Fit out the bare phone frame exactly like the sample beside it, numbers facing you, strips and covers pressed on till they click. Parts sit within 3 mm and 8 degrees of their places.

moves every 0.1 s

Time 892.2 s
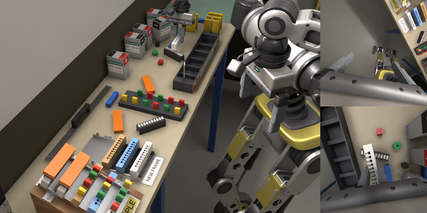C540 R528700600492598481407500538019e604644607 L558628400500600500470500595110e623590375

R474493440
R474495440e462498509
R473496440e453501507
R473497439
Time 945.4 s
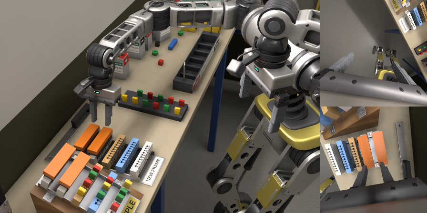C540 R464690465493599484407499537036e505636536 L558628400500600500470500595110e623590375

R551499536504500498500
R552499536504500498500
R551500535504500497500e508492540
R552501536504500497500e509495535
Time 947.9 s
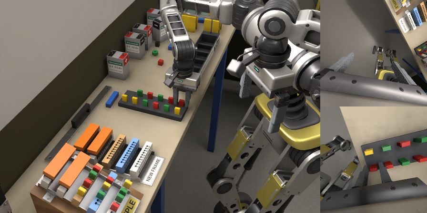C540 R526709507500600500407500538030e517642578 L558628400500600500470500595110e623590375

hold
R500500500500500500470
hold
hold
hold
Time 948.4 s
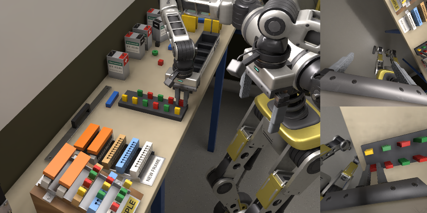C540 R526709507500600500407500538017e517642578 L558628400500600500470500595110e623590375

R500491500
R499476499
R494465488
R486461471
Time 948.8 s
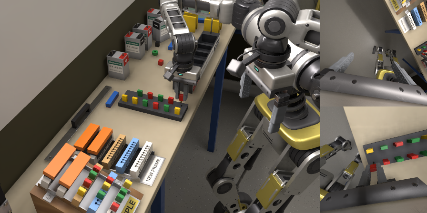C540 R525700505500600499407500538017e516638577 L558628401500600500470500595110e623590375

R478466454e478481456
R474478444e478486446
R472488440e482493442
R471495439e488496440
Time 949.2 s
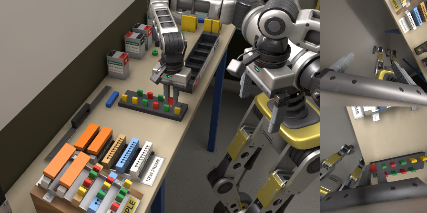C540 R514689483500600500407500538017e507632555 L558628400500600500470500595110e623589374

R470499438
R470500438
R471501439
R470503439
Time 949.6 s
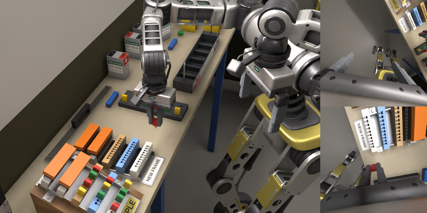C540 R503689460501600500407501538017e506632529 L558628401500600500470500595110e623590375

R472505442
R475506449
R480510460
R487516476
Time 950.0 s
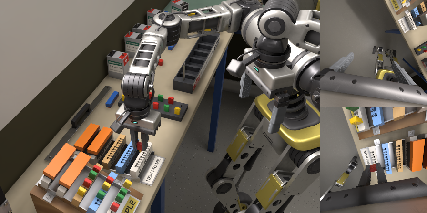C540 R491691435501600500407501538017e513635504 L558628400500600500470500595110e623590375

R492518490
R496512498
hold
hold
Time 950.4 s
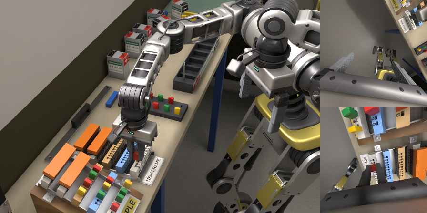C540 R490696432500600500407500538017e515638500 L558628401500600500470500595110e623590375

hold
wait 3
R499504500501499500500
R499507501
R500509500
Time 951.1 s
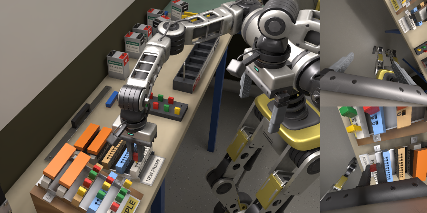C540 R489697432500600501407500537017e515638499 L558628400500600500470500595110e623590375

R500509500
R500510500
R500512500
R500514500
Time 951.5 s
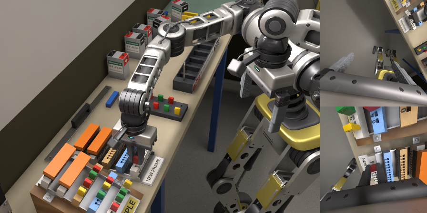C540 R489700432500600500407500537017e515640499 L558628401500600500470500595110e623590375

R500514500
R500514500
hold
R500509500
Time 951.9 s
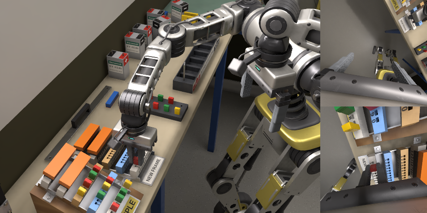C540 R489701432500600500407500537017e515640499 L558628401500600500470500595110e623590375

R500503500
R500502500
hold
hold
R500501500
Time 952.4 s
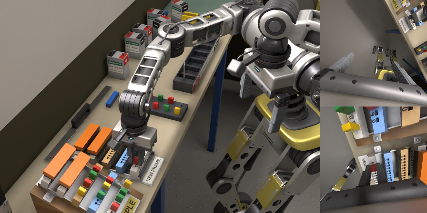C540 R489701432500600500407500537017e515640499 L558628401500600500470500595110e623590375

R500501500500500500515
hold
hold
hold
R500498501
